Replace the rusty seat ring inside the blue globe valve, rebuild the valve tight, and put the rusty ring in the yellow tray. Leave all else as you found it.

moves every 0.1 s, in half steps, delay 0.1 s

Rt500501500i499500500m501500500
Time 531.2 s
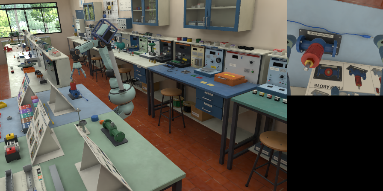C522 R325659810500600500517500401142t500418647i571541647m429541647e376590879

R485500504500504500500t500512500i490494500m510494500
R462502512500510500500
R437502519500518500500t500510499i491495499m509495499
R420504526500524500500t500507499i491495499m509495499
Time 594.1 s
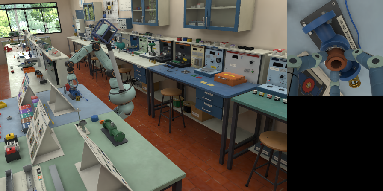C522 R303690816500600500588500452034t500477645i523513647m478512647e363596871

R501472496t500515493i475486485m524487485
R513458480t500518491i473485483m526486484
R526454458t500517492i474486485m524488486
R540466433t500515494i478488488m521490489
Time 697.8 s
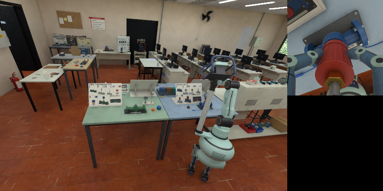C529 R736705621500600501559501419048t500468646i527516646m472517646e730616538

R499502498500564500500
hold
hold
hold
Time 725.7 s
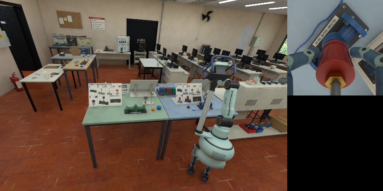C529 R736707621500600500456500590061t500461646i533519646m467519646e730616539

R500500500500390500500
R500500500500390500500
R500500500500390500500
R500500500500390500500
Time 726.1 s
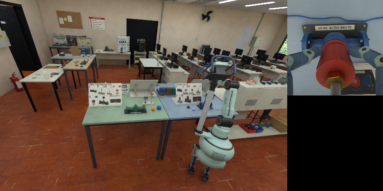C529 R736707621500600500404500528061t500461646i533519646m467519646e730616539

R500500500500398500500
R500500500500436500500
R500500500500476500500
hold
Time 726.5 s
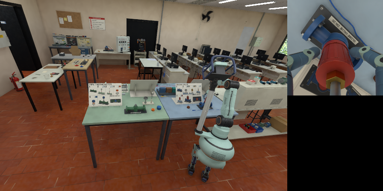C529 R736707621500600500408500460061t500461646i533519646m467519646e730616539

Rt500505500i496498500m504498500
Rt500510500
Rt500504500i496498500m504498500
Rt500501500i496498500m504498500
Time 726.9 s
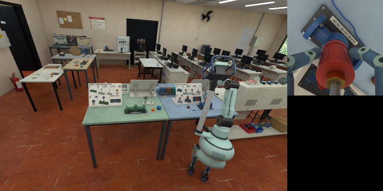C529 R736707621500600500409500459054t500466646i531518646m469517646e730616539

Rt500501500i499499500m501500500
Rt500512497i488493496m513493496
Rt500522492i476486489m525486489
Rt500527489i469482484m531482483
R499500498500508500500t500524490i472483486m528483485
R499498498500542500500t500522491i474484487m526484487
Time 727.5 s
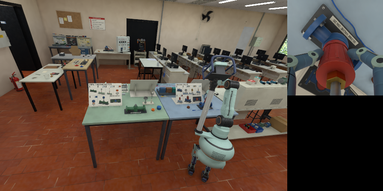C529 R736707621500600500409500459048t500469646i528517646m472516646e730616539

R500498500500580500500t500520492i476485488m524485488
R500500500500598500500i477486489m524486489
R500500500500602500500t500519493m523486490
R500500500500602500500i478486490m522486490
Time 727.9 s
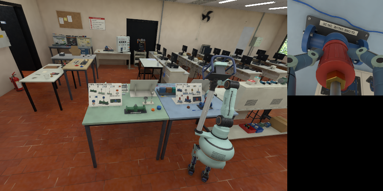C529 R736707621500600500401500517048t500469646i528516646m472516646e730616539

R500500500500600500500
R500500500500602500500
R500500500500602500500
R500500500500602500500
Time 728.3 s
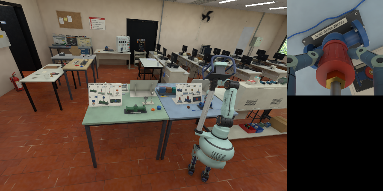C529 R736707621500600500441500581048t500469646i528516646m472516646e730616539

R500500500500602500500
R500500500500602500500t500518493i478487490m521486490
R500500500500602500500
R501500502500602500500
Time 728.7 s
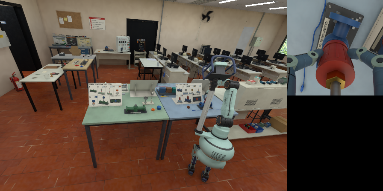C529 R736707621500600500513500599048t500468646i528516646m472516646e730616539

R501498502500600500500t500519493
R500498500500602500500
R500500500500602500500
R500500500500602500500
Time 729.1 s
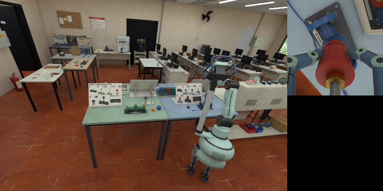C529 R736707621499600500578500563048t500468646i528516646m472516646e731616539

R502500499500602500500
R502500499499602498500
R500500500499600498500
R500500500500600500500
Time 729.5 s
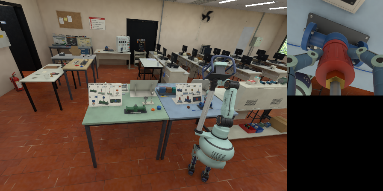C529 R736707621500600500598500482048t500468646i529515646m473517646e730616539

R503498500500594500500i476488490m520484490
R503498500500562500500
Rt500520492i474492489m517480490
Rt500519493i473497491m515477491
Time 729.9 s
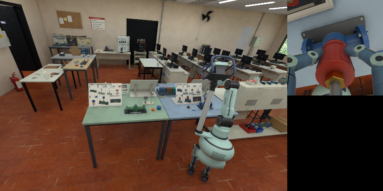C529 R736707621500600501581500441048t500468646i531510646m476521646e730616539

Ri473498491m513476491
Rt500514495i481495493m513484493
Rt500505499i493499499m504494499
Rt500499500i501500500m499501500
R500500500t500497500i503502500m497502500
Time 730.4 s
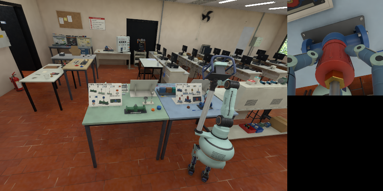C529 R736707621500600501581500442049t500467646i531509646m476521646e730616539

R500500500t500496500i504503500m496502500
Rt500492500i506508500m490502500
Rt500494500i503508501m492500501
Ri501507501m494499501
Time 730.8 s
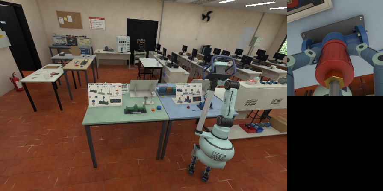C529 R736707621500600501580500441060t500462647i535513646m470523646e730616539

Rm497498500
Ri500502500
hold
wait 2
R500480500
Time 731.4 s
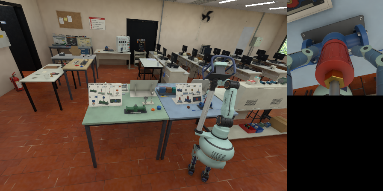C529 R736707621500600501580500441068t500458647i537520647m464521646e730616539

R500458500
R500440500
R500432500
R500426500
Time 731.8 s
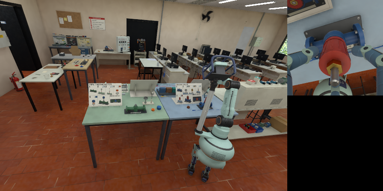C529 R736697621500600501580500441068t500458647i537520647m464521646e730614536

R493430500498498501500t500505500i495498500m504497500
R462448496498486501500t500507499i491496499m508495499
R426466490500472500500t500504500i496498500m503498500
R403484487500466500500t500508499i490494498m510494498
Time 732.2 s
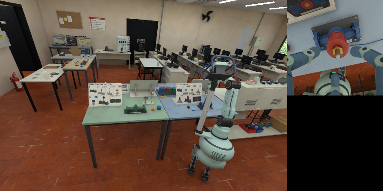C529 R733685620499600500583501444059t500462646i533519647m467519646e729614534

R397496484500466500500t500499500i502501500m499501500
R395500485500466500500
R394500484498466501500
R395502482498464501500m498501501
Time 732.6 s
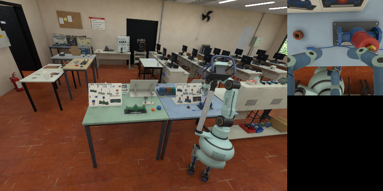C529 R711682617500600501594500467054t500464646i530517646m470517646e726613532

R397504484498464501500
R399512485500466503500
R405524485500466503500
R423552487498466501500
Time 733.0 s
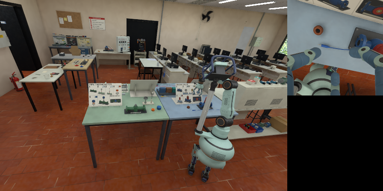C529 R688684613500600500600500493058t500463646i532519646m468519647e721613534

R444580491500466500500
R464598494501466502500
R476602495500464503500
R486604498500466503500
